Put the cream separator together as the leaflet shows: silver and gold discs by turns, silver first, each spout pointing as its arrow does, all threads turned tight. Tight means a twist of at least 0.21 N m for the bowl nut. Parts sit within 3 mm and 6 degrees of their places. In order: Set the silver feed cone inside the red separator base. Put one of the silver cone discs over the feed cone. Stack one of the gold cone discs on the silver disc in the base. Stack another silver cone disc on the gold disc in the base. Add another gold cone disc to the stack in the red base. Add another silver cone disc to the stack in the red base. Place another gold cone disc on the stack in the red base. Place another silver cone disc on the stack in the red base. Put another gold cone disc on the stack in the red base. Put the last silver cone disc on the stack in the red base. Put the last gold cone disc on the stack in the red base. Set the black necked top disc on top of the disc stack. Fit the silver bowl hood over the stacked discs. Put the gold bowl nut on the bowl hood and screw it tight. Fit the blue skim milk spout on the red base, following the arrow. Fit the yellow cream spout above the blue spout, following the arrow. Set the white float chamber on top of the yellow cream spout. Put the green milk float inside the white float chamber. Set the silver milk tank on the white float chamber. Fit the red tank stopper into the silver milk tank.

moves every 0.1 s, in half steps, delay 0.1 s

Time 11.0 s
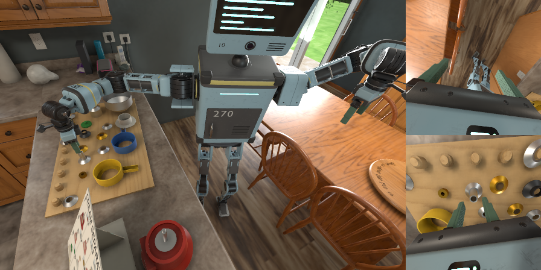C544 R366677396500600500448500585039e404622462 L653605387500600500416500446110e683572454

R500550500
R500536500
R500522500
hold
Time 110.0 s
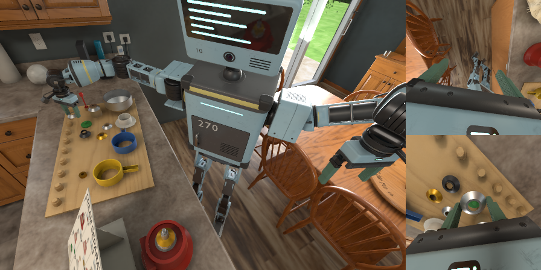C544 R339669449500600500403500525057e407611483 L604605316500600500401500490110e662573361

R586480400499474498500
R588484399499472498500
R588484399499470498500
R588486399499468498500
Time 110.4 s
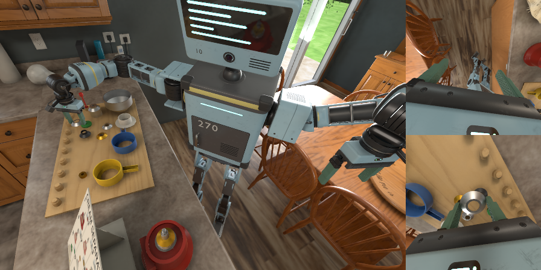C544 R354665430499600500400499509057e408611484 L604605316500600500401500490110e662573361

R588486401502466499500
R589486402502466499500
R589484402499464498500
R590484404499464498500
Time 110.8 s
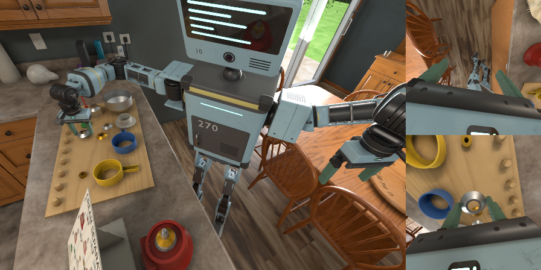C544 R375661405499600501402499481057e403611476 L604605316500600500401500490110e662573361

R590484404499462498500
R590486404500462500500
R590484404500462500500e480498404
R591484406500462500500e486492399
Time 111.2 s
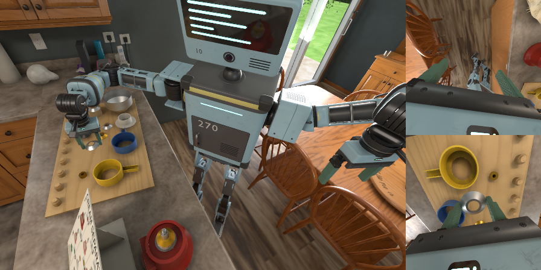C544 R392658387500600500409500458057e397612459 L604605316500600500401500490110e662573361

R592482408499462498500
R593486410499462498500
R592484408500462500500
R593484410500462500500
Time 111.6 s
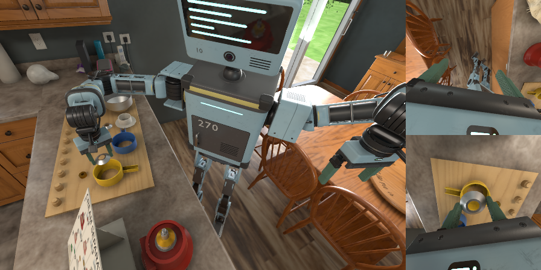C544 R414655363500600500428500431057e395611436 L604605316500600500401500490110e662573361

R595484409500464500500e528488384
R596484410498466501500e536484387
R596484410498466501500e546486389
R594486411499466498500e557490392
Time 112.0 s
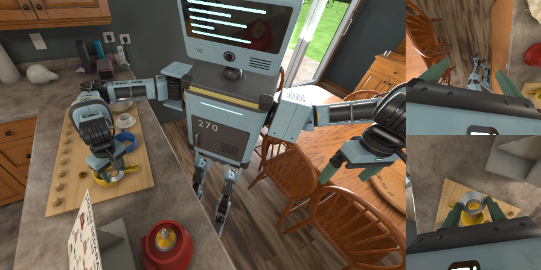C544 R434651343499600501449500414057e401609410 L604605316500600500401500490110e662573361

R596482410499468498500e566486396
R597484412498470501500
R598488414498472501500
R598484414498474501500
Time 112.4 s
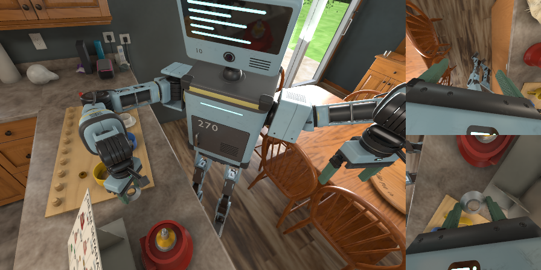C544 R454648323500600501472501404057e415606386 L604605316500600500401500490110e662573361

R595484418498478501500
R587488424498482501500
R575496432497484499500
R549508455499490498500
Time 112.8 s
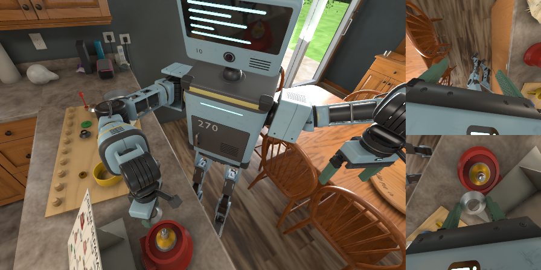C544 R475645304499600501489501401057e436603369 L604605316500600500401500490110e662573361

R524516477
R508516489
R503508496498500501500
hold
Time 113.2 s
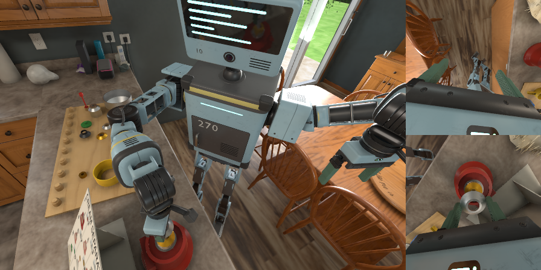C544 R482647298500600501494501400057e446604364 L604605316500600500401500490110e662573361

R500500500
hold
hold
hold
hold
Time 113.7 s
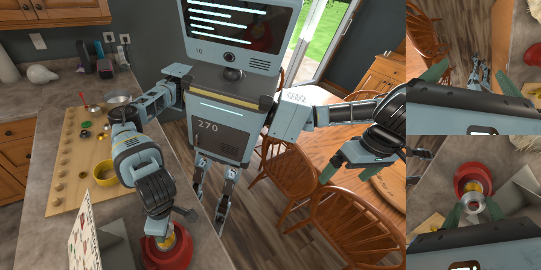C544 R482647297500600500494500400057e446604364 L604605316500600500401500490110e662573361

hold
R498500501
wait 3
R500502500497498499500
R501506502495498498500
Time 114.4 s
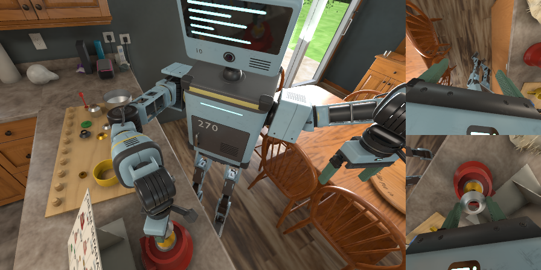C544 R482647298500600500494500400057e446604364 L604605316500600500401500490110e662573361

R499506503492500497500
R498506501492500497500
R498510501494500496500
R500516500
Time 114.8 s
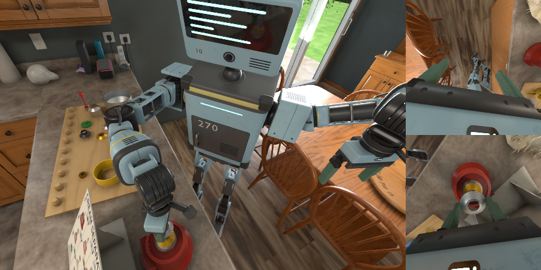C544 R482649298501600494494494400057e442605365 L604605316500600500401500490110e662573361

R500520500497500499500
R499526498498500501500
R500536500
R500544500
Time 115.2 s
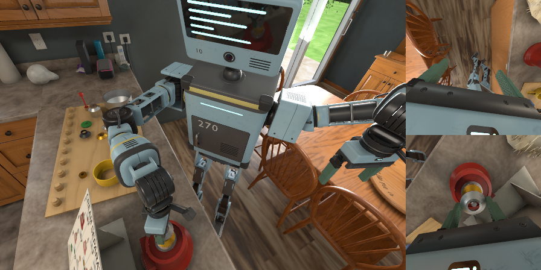C544 R482654298502600492494492400057e440608366 L604605316500600500401500490110e662573361

R500546500
R499540498
R498532501
R498522501
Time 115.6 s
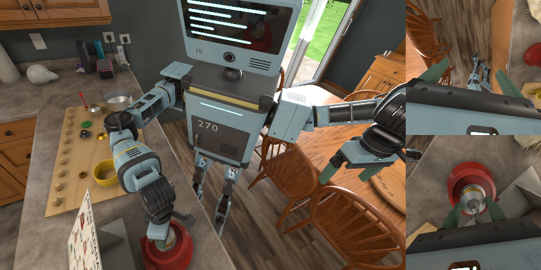C544 R482662298502600493494493400057e440613366 L604605316500600500401500490110e662573361

R500512500
hold
hold
hold
R500500500500500500511
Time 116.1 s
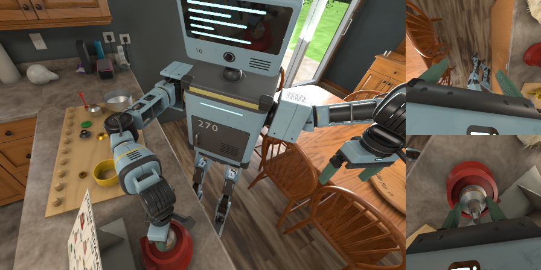C544 R482665298502600492494493400057e440614366 L604605316500600500401500490110e662573361

hold
hold
hold
R500492500
R500478500
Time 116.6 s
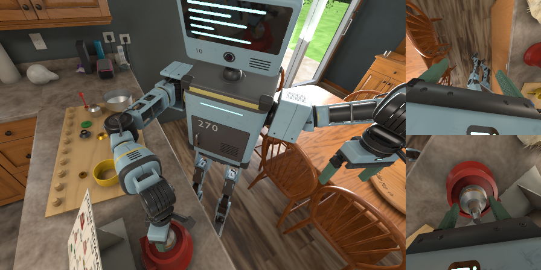C544 R482665298502600492494493400068e440614366 L604605316500600500401500490110e662573361

R500458500
R500440500
R500426500
R501424502
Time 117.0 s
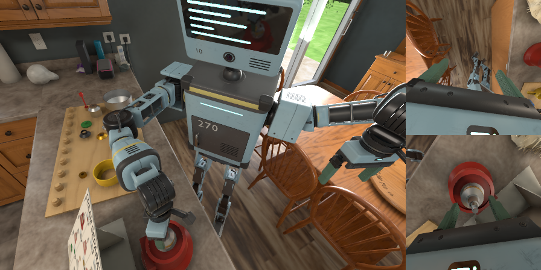C544 R482657298502600492494492400068e440610366 L604605316500600500401500490110e662573361

R501434502
R500452500
R500472500
R500488500
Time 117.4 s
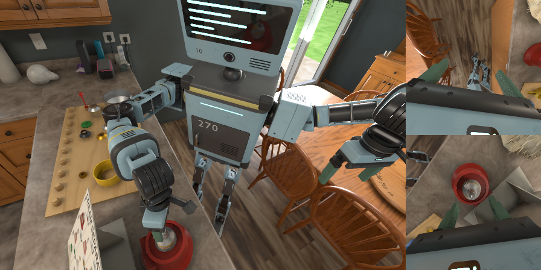C544 R481643298502600492494492400068e441602366 L604605316500600500401500490110e662573361

hold
R500500500
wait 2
B498497497
B492491489
